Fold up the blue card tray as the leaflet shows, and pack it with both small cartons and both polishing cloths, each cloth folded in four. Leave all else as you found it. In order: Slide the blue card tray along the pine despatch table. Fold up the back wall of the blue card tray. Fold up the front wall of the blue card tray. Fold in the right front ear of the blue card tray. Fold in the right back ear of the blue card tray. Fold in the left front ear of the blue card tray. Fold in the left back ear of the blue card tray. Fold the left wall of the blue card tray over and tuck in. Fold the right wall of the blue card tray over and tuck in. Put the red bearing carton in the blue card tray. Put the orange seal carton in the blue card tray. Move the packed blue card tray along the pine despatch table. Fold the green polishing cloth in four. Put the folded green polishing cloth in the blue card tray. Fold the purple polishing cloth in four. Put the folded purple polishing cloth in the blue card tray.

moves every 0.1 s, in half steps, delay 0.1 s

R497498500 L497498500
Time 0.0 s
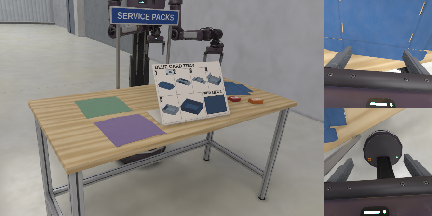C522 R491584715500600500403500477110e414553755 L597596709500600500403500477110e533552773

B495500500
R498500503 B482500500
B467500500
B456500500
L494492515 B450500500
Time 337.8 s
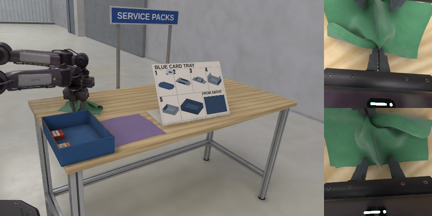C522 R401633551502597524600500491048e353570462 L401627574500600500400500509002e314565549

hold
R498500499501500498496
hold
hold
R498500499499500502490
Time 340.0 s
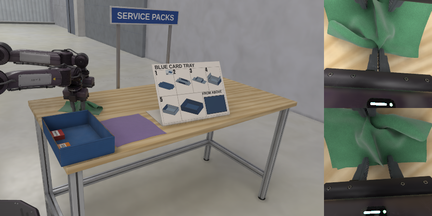C522 R401633551502597524600500491040e354570462 L401627574500600500400500509002e314565549

hold
hold
R497504498500500500491
hold
R500502497500500500503
R500504497500500500497
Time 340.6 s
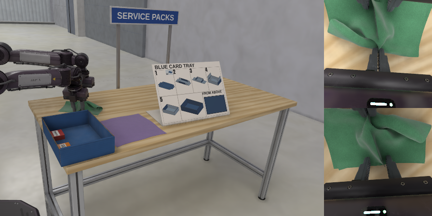C522 R401633551502597525600500491033e354570461 L401627574500600500400500509002e314565549

hold
hold
hold
R498504496499500502494
hold
hold
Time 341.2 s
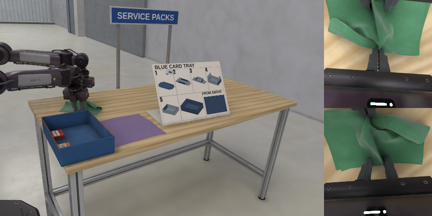C522 R401633551502597525600500491025e353570462 L401627574500600500400500509002e314565549

R497504498498500499495
hold
R498502499500500500500
hold
R498504499500500500495
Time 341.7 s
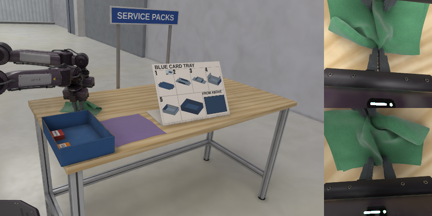C522 R401633551502597524600500491020e354570462 L401627574500600500400500509002e314565549

hold
hold
hold
R500502497500500500495
hold
hold
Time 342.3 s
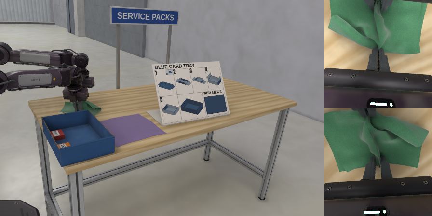C522 R401633551502597524600500491011e354570462 L401627574500600500400500509002e314565549

hold
R498504496500500500496
hold
R500502497500500500503
hold
R498504499500500500495
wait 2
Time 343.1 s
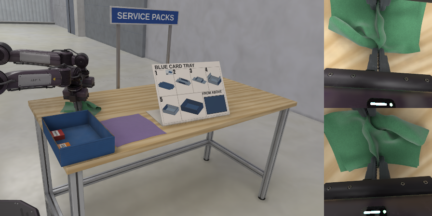C522 R401633551502597525600500492006e354570461 L401627574500600500400500509002e314565549

hold
hold
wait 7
R498500496
R498496496 L500498500
R498490496
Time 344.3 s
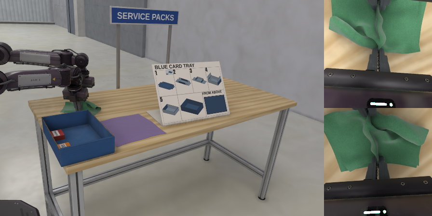C522 R401633551502597525600500492003e353570461 L401627574500600500400500509002e314565549

R497484498 L500496500
R495480497 L498494499
R493478495 L497492500
R493478495 L497488500
R493478495 L499486502
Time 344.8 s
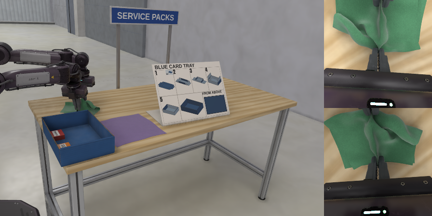C522 R400629550502597525600500492003e352571461 L402626574500600500400500509002e314565549

R495480497 L499486502
R495484497 L499486502
R497486498 L497486500
R497490498 L498490499
L498494499
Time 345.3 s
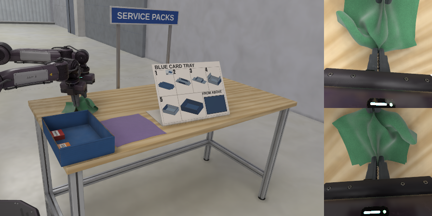C522 R399624550502597525600500492003e350571461 L402623575500600500400500509002e314565549

hold
hold
hold
R498494499 L498494499
R498480499e501482506 L498482499e504482501
R500466497e501464506 L498466499e506462502
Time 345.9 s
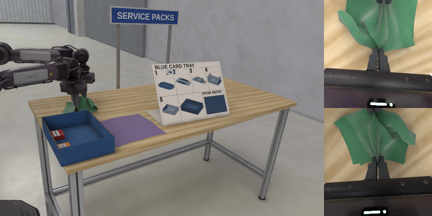C522 R399623550502597525600500492003e350571461 L402621575500600500400500509002e314565549

R500454497e504456505 L498454499e506454502
R497448498e503458507 L498448499e506456502
R498450499e503458507 L498450499e506458502
R498458499e503458507 L498456499e506458502
R498460499e504458505 L498460499e506458502
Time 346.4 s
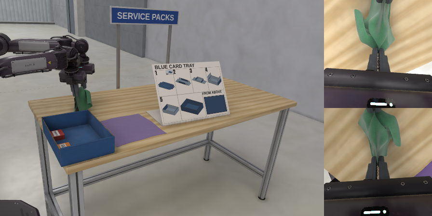C522 R399610550502597525600500492003e349560461 L402609575500600500400500509002e314554549

R498464499e505458503 L498466499e505458503
R498478499e506464502 L498478499e505462503
Le504480501
hold
R500498497
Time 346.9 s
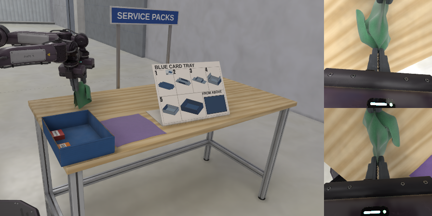C522 R399605550502597525600500492003e350551461 L402603575500600500400500509002e314545549

hold
hold
hold
hold
hold
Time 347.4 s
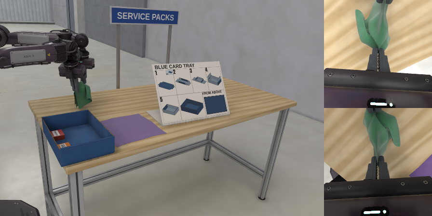C522 R399605550502597525600500492003e350551461 L402603575500600500400500509002e314545549

hold
hold
hold
R500490493498496496500 L493492495501494496500
R501484488499490492500 L490484490500488493500
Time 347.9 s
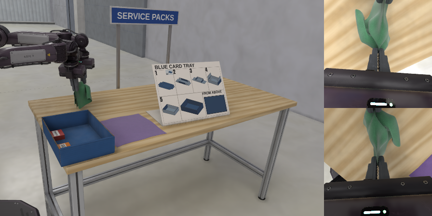C522 R399604550502597524600500492003e350551461 L402603575501600500400501508002e314545549

R500480486500486490500 L488480486499486492500
R500478486500484490500 L488478486500486490500
R503478485500482490500 L489476485499484487500
R503478485501482488500 L489476485499482487500
R504476483499482487500 L487476484499480487500
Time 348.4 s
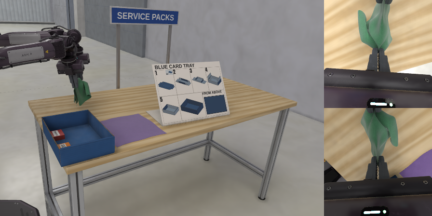C522 R400599546508597525599490507003e350552456 L399597571511599500401511494002e307549544

R504474483499480487500 L487476481501480488500
R504474483501478488500 L485476480501478491500
R504476481501476491500 L483476478501476491500
R503478482500476493500 L483478476500476493500
R503480485500476493500 L485480477500476493500
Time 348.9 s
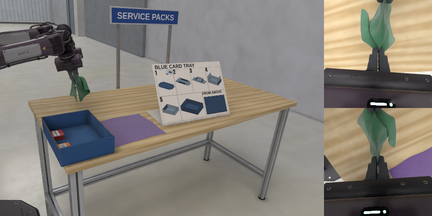C522 R402592541513595528593479529003e349553452 L395590565521598504407521471002e296552542

R505480486500476493500 L485480480502478494500
R503480485502478494500 L487480481502480494500
R502480487502480494500 L487482481502480494500
R504484488502482494500 L488484479502480494500
R503484490501484496500 L488484482502482497500
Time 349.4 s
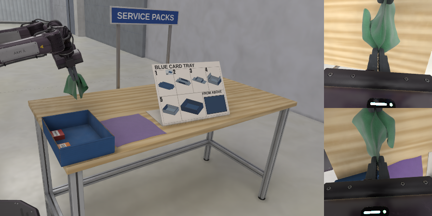C522 R403587538513594532584472547003e344553454 L391585560526596511416528453002e290552548

R501486491501486496500 L490484486502486497500
L494492491
R500498497500498500500 L498498496500498500500
R500498497500498500500
hold
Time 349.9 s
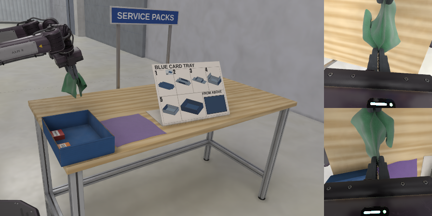C522 R404585537512594533580471552003e342552455 L390583558526596514420529448002e289552551

L498498499
B500496500
B500488501
B499478501
B499468501
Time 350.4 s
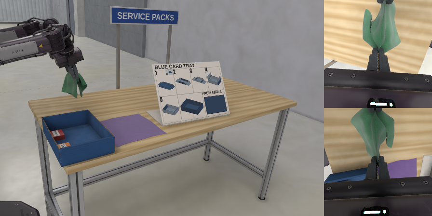C522 R405585535513594533580471553003e343552454 L391583556526596513420529447002e290552549

B499460501
B499454502
B498448503
B498444503
B498442503
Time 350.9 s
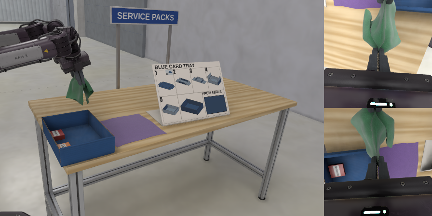C522 R420585511512594533579471554003e359552429 L406583532526596514420529447002e305552524

B498440502
B498440502
B498442503
B498445503
B499450502
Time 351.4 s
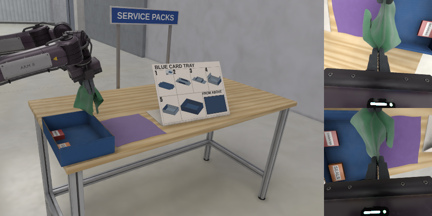C522 R436585486512594533579471554003e374552407 L422583507525596514421529446002e319552502

B499456502
B499463502
B499471501
B499481500
B499490500
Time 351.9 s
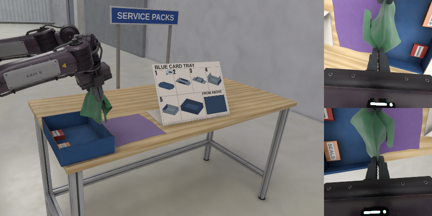C522 R447585469511594534579471555003e386552388 L433583490525596514421529446002e331552482

hold
hold
hold
hold
hold
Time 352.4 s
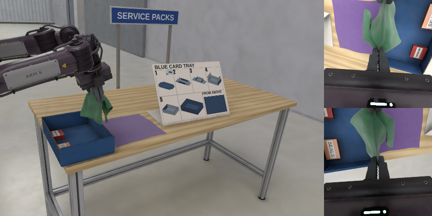C522 R447585469512594533578471555003e388552386 L433583489526596514421529446002e332552480

hold
hold
hold
hold
hold
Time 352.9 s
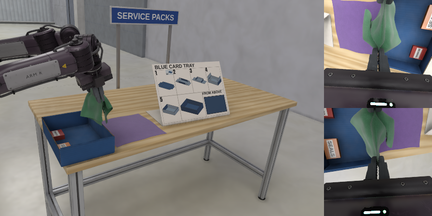C522 R447585468511594533578471555003e388552386 L433583489526596514421529446002e332552480

hold
R510500503 L510500503
R523500509500502500500 L523500509
R531500515 L531500515
R534502517 L534502517500502500500
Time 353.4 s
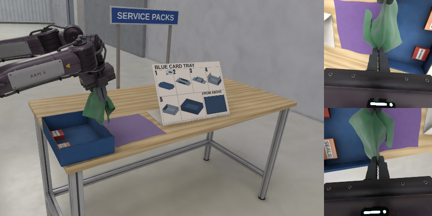C522 R452585471512594533579471554003e391552388 L438584491525596514421529446002e337551479

R537502517 L536502518
R537502517500502500500 L537502517
R537504517 L538504519
R536510518 L539508521500502500500
R532520518499500502500 L533520519498502503500
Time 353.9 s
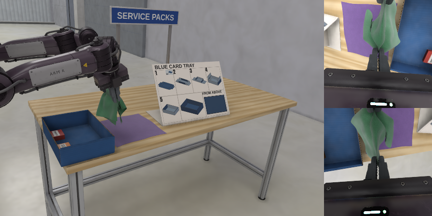C522 R462587475511594533580472553003e399551393 L448585496525596514420528446002e345550478

R527532514497500505500 L524532515497500505500
R511542505497500505500 L508542506
R492544497 L492546497499500502500
R476538485500500500500 L476540485
R466532476 L467532477
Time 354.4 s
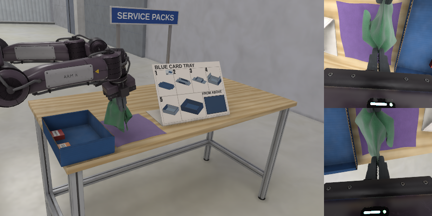C522 R465598478508595531581476554003e407549393 L452596498522597511419524446002e351548475

R463528473500500500500 L463526476500498500500
R463526476 L463526476
R466526476 L465526477
R467526477 L466526478
R469524478 L469522478
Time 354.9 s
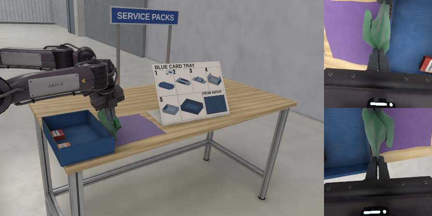C522 R456606471508595530581476554003e402552383 L442604492522597511420524446002e342551473

R470520481 L469522478
R472518480 L471520482
R477516484 L478516487
R487510491 L487508491
hold
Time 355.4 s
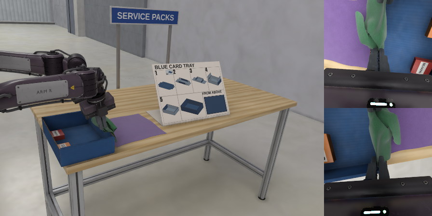C522 R449611466508595530581476554003e399553375 L435609487522597511419524446002e334553471

hold
hold
L498498499500500500514
L498498499500500500509
hold
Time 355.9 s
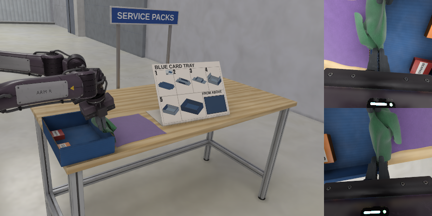C522 R449611466508595531581476554003e399553374 L435609486521597511419524446002e334553471

R498498499
hold
hold
hold
hold
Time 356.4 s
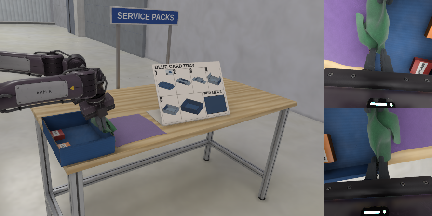C522 R449611466508595530581476554003e399553374 L435609487521597511419524446011e334553471

hold
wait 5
L497498498500500500517
L498500496
L499504494
L499508494
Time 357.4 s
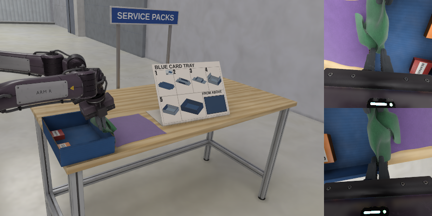C522 R449611466508595531581476554003e399553374 L435610486521597511419524446012e334553471

L499512494
L501514496
L500510497e506500487
L498506499
hold
